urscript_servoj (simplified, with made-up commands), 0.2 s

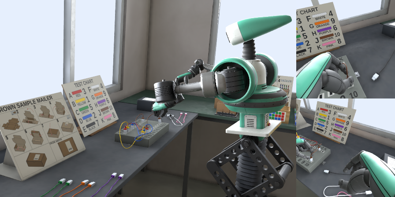R joints 52 65 -34 76 108 -72 -14, 542 -364 204, -17 47 -86, 93 36 1, 10, tips 15 29 124, 15 64 125, 6 44 74, -10 41 66, -22 39 60. L joints 81 16 -99 92 22 -59 117, 544 -120 90, 18 -44 -88, -98 -15 -13, 2, tips 23 -37 123, 15 -63 126, 7 -45 63, -10 -43 56, -22 -42 51. Torso joints 262. Base. Camera -427 1721 635, 49 -85 -21, -86 -51 6
right: servoj([0.9024, 1.1313, -0.5885, 1.3183, 1.8818, -1.2560, -0.2437])
right: rq_move(229)
right: set_thumb([0.015, 0.029, 0.124])
right: set_index([0.015, 0.064, 0.125])
right: set_middle([0.006, 0.044, 0.074])
right: set_ring([-0.010, 0.041, 0.066])
right: set_little([-0.022, 0.039, 0.060])
left: servoj([1.4073, 0.2719, -1.7306, 1.6080, 0.3873, -1.0319, 2.0383])
left: rq_move(250)
left: set_thumb([0.023, -0.037, 0.123])
left: set_index([0.015, -0.063, 0.126])
left: set_middle([0.007, -0.045, 0.063])
left: set_ring([-0.010, -0.043, 0.056])
left: set_little([-0.022, -0.042, 0.051])
set_torso([0.262])
set_base([0.000, 0.000, 0.0000])

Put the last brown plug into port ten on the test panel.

right: set_little([-0.021, 0.039, 0.060])
left: servoj([1.4106, 0.2681, -1.7293, 1.6051, 0.3933, -1.0361, 2.0318])
left: rq_move(238)
left: set_thumb([0.018, -0.031, 0.125])
left: set_index([0.015, -0.064, 0.126])
left: set_middle([0.007, -0.044, 0.069])
left: set_ring([-0.010, -0.042, 0.062])
left: set_little([-0.021, -0.040, 0.055])
set_base([0.000, 0.000, 0.0004])
